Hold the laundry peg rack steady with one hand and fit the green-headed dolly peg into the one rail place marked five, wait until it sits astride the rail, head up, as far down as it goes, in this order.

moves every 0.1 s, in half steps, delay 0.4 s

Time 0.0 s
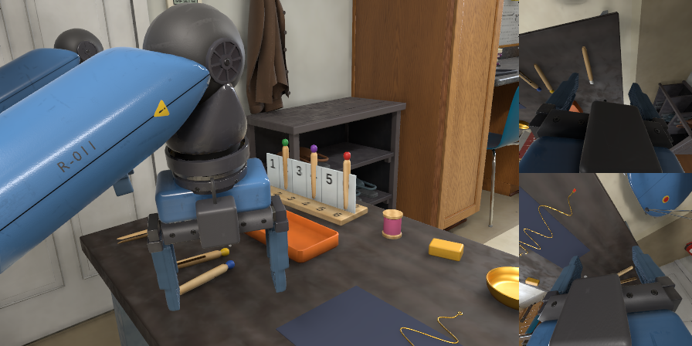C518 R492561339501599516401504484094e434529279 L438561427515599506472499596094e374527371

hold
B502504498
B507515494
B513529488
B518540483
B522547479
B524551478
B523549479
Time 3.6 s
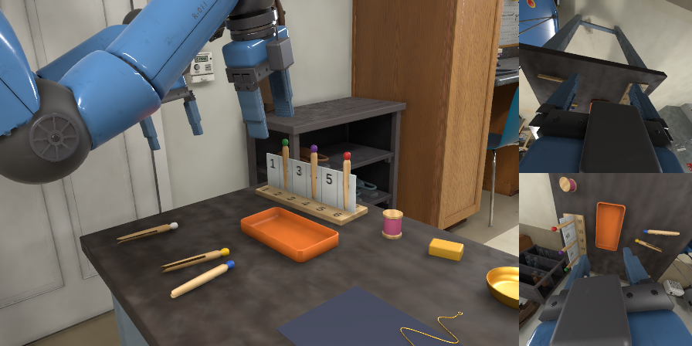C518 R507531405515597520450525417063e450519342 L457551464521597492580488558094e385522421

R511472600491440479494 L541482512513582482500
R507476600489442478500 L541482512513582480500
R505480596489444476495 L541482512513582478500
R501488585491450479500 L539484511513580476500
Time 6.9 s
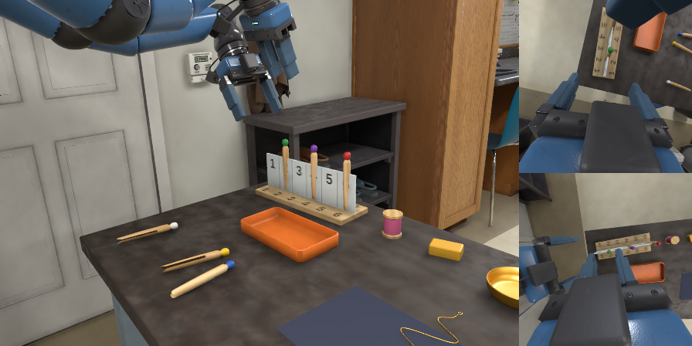C518 R513522462529592526565500424036e459489380 L499543476534585460424500435094e418490449

R498536498e500542500 L498536498e500540500
R498538500e500540500 L498536500e500540500
R500538500e500538500 L500538500e500540500
R500538500e500540500 L500538500e500540500
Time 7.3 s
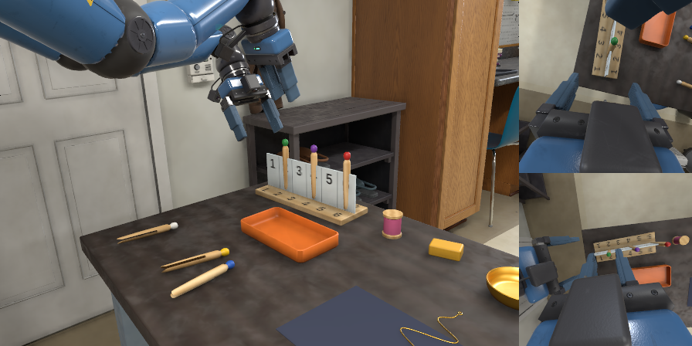C518 R514532462529592526565500424036e459499380 L500554476534585460424500435094e418500449

R500530500e500538502 L500530500e500540500
R500516500e502526502 L500518500e500532500
hold
hold
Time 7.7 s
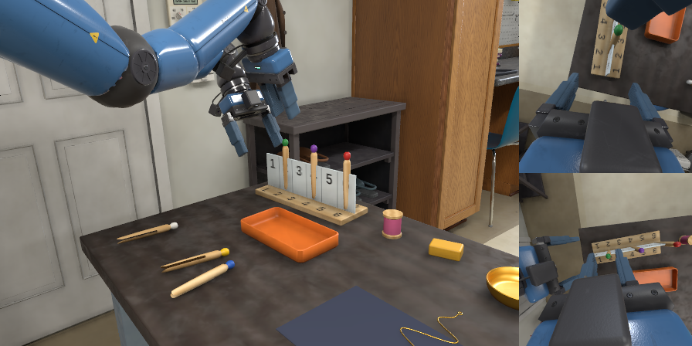C518 R513541462529592526565500424036e458508380 L500563476534585460424500435094e418508449

L498498498
hold
hold
R498510498 L505512493
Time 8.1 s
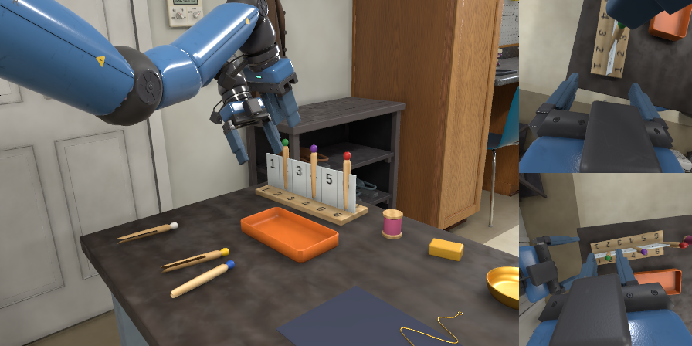C518 R514544462529592526565500424036e459513380 L500566477534585460424500434094e418515449

R499518496 L510526483
R499526494 L518540472
R499534494 L520550468
R499540496 L518546474
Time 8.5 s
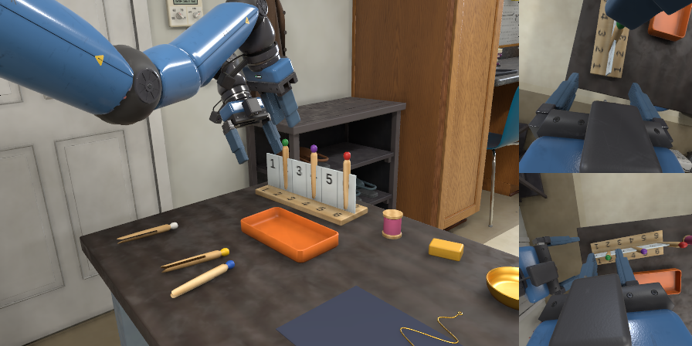C518 R513544462529592526565500424036e459513380 L500566476534585460424500434094e418515449

R498540500 L512538484
R498538500 L505526493
R498534500 L501516496500500500474
R500526500 L500508498
